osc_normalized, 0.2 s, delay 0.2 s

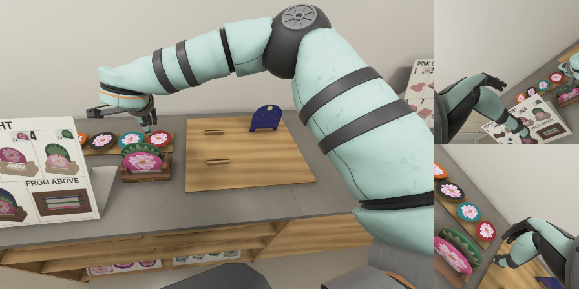R 542 31 196, -2 -2 -100, 98 -18 -1, 34, tips 12 16 105, 18 62 106, 3 62 105. L 448 227 495, 0 0 -100, -100 0 0, 81, tips 13 10 103, 18 -89 104, 3 -90 105. Base. Head -18 42. Camera 120 -23 543, 64 -23 -73, -31 -95 3

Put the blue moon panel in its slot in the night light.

[0.041, -0.289, -0.014, 0.007, -0.005, 0.001, 0.17, 0.000, 0.000, 0.000, 0.000, 0.000, 0.000, 0.000, 0.000, 0.000, 0.000, 0.000, 0.000, 0.000, 0.000, 0.000, -1.00, 0.000, 0.000, 0.000, 0.000, 0.000, 0.000, 0.000, 0.000, 0.000, 0.000, 0.000, 0.000, 0.000, 0.000]
